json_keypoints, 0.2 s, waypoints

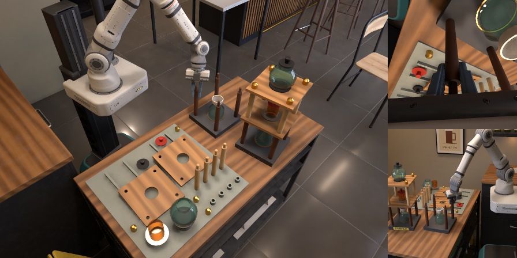R 460 225 171, 20 -35 -91, 87 50 0, 21. Camera 1094 -644 1082, -40 55 -73, 79 61 2
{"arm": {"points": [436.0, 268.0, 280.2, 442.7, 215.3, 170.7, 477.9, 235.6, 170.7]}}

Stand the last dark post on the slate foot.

{"arm": {"points": [436.0, 268.0, 280.3, 425.5, 205.4, 170.7, 495.4, 245.7, 170.7]}}
